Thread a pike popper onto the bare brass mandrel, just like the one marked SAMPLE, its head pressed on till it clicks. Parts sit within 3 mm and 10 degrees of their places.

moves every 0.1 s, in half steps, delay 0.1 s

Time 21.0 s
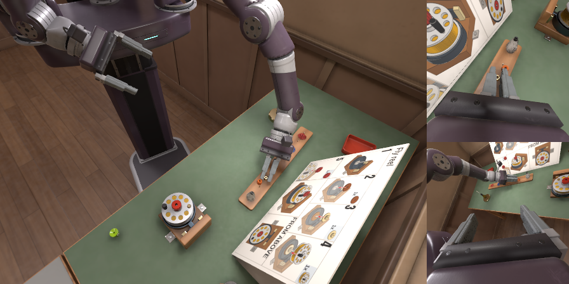C553 R458589372584554498470543415094e406490375 L545664334471567431408500539013e531568397

L503470515500492500500
L510456539500486500500
L518446562500482500500
L522444578500478500500
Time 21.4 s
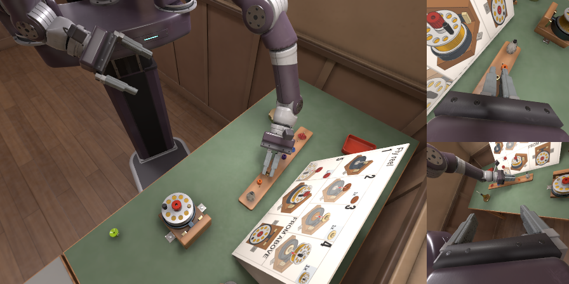C553 R458589372584554498470543415094e406490375 L547657339478567429405501531013e534556401

L526446584500476500500
L528448588502476501500
L528452588502476501500
Re499500502 L529454589500476500500e516446561
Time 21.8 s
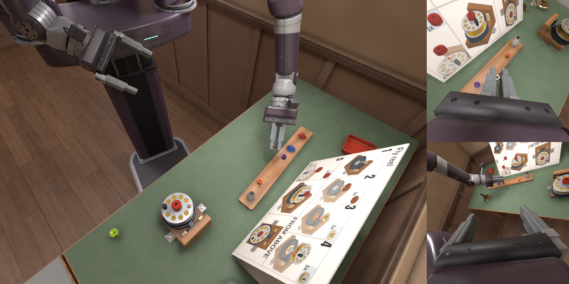C553 R458589372584554498470543415094e406490375 L554646358491567426401501513013e536541414

L528458591500474500500
L530460595500474500500
L530464595500476500500
L532468596502476501500
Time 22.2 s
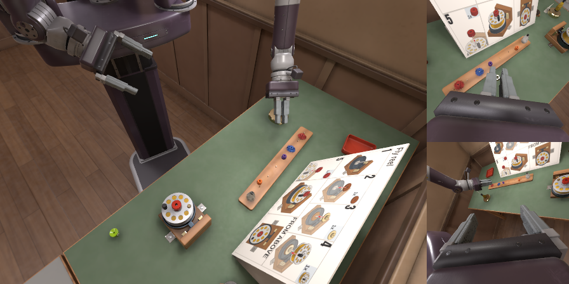C553 R458589372584554498470543415094e406490375 L561637378506567426400502493013e538531428

L532474596502474501500
L530480595500474500500
L528484588500476500500
L519490566500482500500
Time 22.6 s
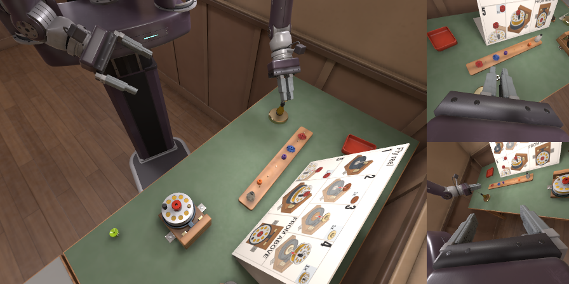C553 R458589372584554498470543415094e406490375 L568632399520567428403501474013e538527443

L514496541500490500500
L505498519
hold
hold
